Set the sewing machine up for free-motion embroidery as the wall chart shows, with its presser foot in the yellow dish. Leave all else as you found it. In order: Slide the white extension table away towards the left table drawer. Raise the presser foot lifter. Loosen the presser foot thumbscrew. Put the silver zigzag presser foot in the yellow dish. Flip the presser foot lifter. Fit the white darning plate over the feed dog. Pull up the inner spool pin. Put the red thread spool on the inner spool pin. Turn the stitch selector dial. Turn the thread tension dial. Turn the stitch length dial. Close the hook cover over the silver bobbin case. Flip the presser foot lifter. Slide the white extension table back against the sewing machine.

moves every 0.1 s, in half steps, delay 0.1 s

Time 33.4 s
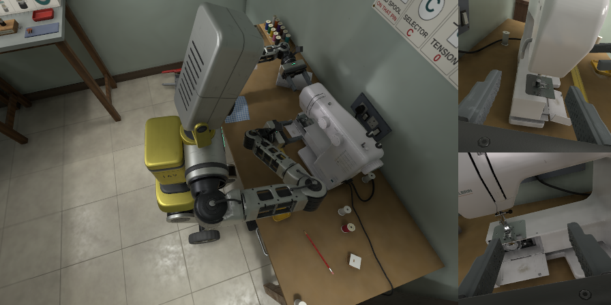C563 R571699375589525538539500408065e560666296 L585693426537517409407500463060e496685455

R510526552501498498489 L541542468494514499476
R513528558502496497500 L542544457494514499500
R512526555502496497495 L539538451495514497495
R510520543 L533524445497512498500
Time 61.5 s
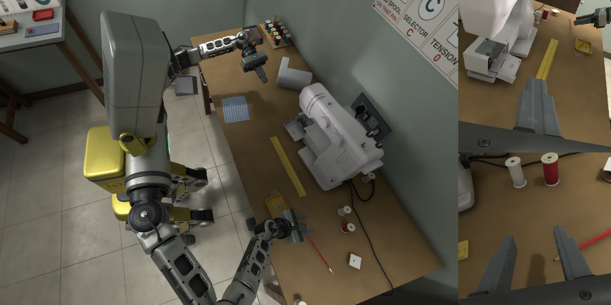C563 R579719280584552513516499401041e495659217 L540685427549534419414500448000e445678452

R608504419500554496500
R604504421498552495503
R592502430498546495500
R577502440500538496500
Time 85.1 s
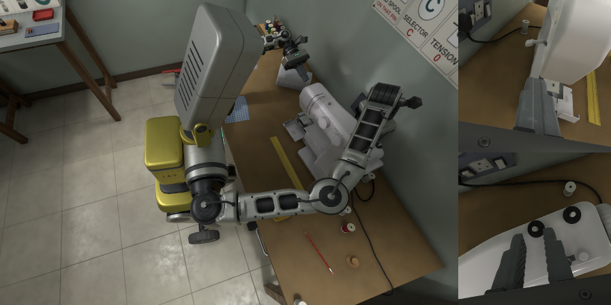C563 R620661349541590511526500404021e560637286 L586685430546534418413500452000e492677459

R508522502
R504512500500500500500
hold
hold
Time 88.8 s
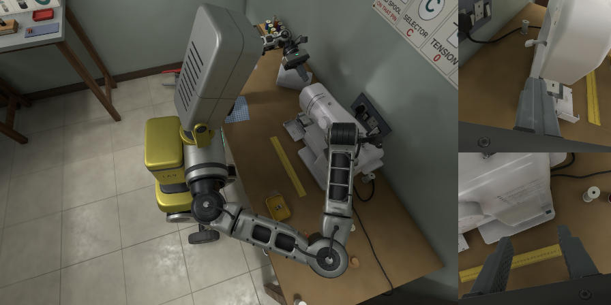C563 R593673324540591511526500403049e555647251 L586685430546534418412500452000e492678459

R538580413
R539580412
R539580412
R538580413
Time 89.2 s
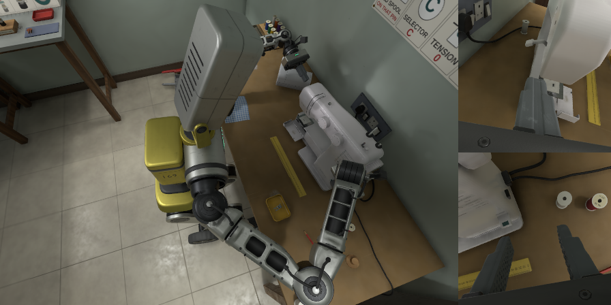C563 R601690305539591511526500403049e547656236 L586685430546534418413500452000e492678459

R538578416
R535572421
R529562432
R523546447
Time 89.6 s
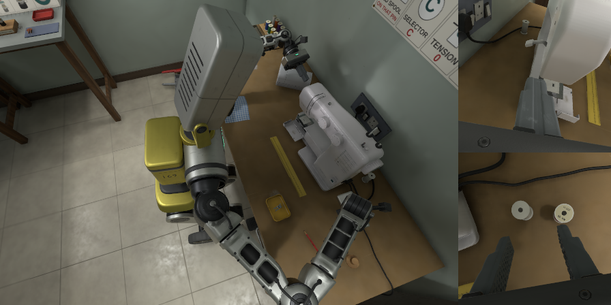C563 R609707287539591511526500403049e539662228 L586685430546534418413500452000e492678459

R516532463
R507518479
R502506492
hold
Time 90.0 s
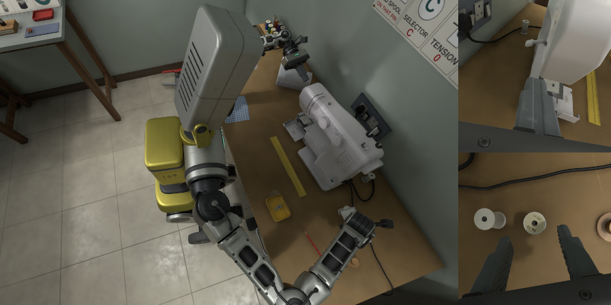C563 R613714278539591511526500403049e536664226 L586685430546534418413500452000e492678459

hold
R507510504
R513522505
R518536508
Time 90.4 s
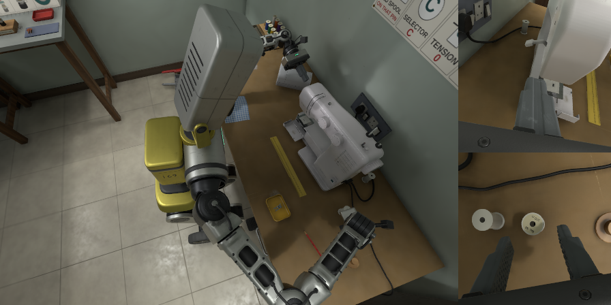C563 R614715278540591511526500403049e537664226 L586685430546534418413500452000e492678459

R520542509
R517544507
R512540502
R509534500e505504507
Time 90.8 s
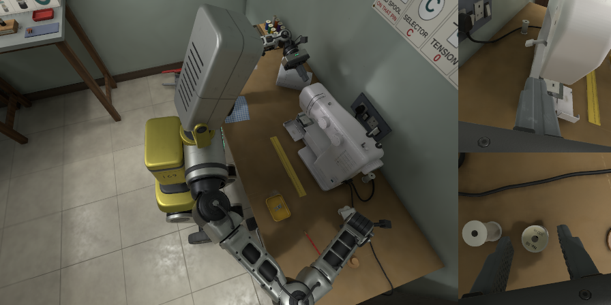C563 R617724280539591511526500403049e539668229 L586685430546534418413500452000e492678459

R505528503
R503514502
hold
hold
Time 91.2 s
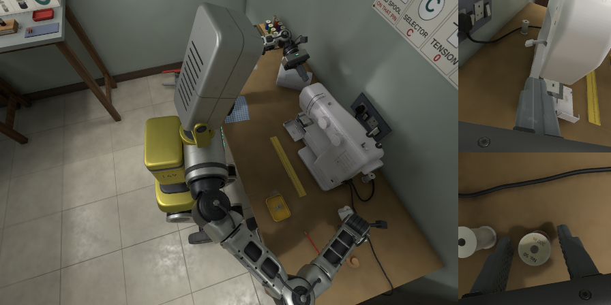C563 R619729280539591511526500403049e540669231 L586685430546534418413500452000e492677459

R500498500500500500474
hold
hold
hold
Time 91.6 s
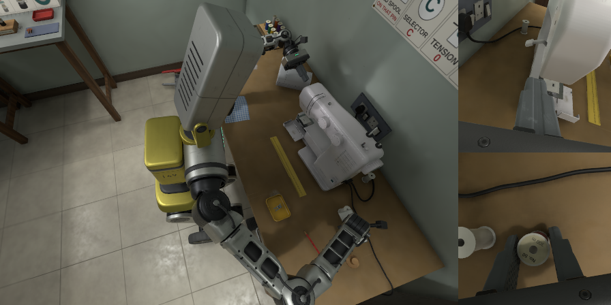C563 R619729280539591510526500403029e540669231 L586685430546534418413500452000e492678459

hold
R500500500500500500492
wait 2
R500486500
R500470500
R499446502
R497430505
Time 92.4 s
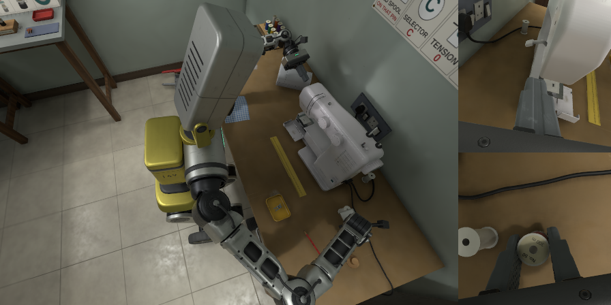C563 R619726280540591510526500403028e540668230 L586685430546534418413500452000e492678459

R492414514
R483406525
R475402541
R468402556
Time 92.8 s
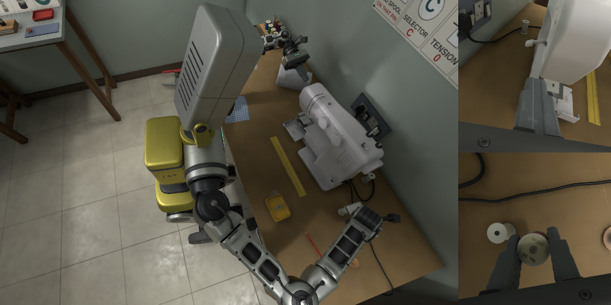C563 R617709283540591511526500403028e541662230 L586685430546534418413500452000e492678459

R465404563
R463404562
R462404563e525452533
R462404563e527450538
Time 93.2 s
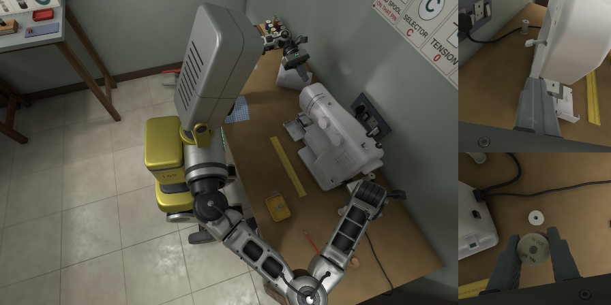C563 R610688295540591510526500403028e545656234 L586685430546534418413500452000e492678459

R465404563
R470406566
R482414573
R496424580
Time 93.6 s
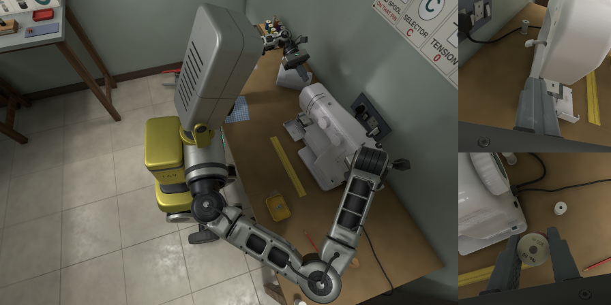C563 R602667309540591510526500403028e551645244 L586685430546534418413500452000e492678459

R513436586
R529450587
R543464586
R551474584
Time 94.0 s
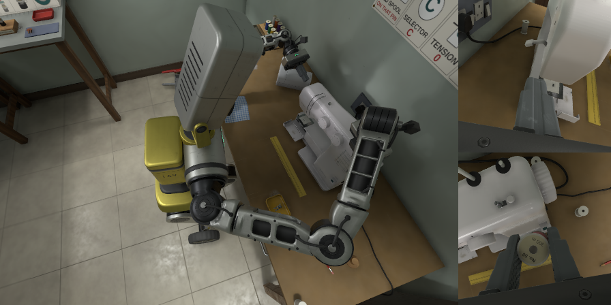C563 R604653327539592510526500403028e557636262 L586685430546534418413500452000e492678459

R551482577
R545486567
R535488547
R524492530
